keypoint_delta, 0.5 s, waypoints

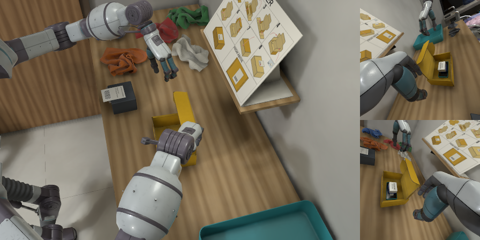R 24 996 676, 4 100 9, 42 -10 90, 51, tips 21 22 153, 30 94 155, 6 94 154. L -76 1001 1054, 9 99 -9, -68 13 72, 52, tips 21 -22 153, 30 -94 155, 6 -95 154. Base. Camera 1239, 0 78 63, 100 0 0

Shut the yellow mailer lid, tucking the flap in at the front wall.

R539532558482496486513507478t500500500i500501500m500501500 L588525462472494513502508534t500500500i500500500m500500500 B500500500
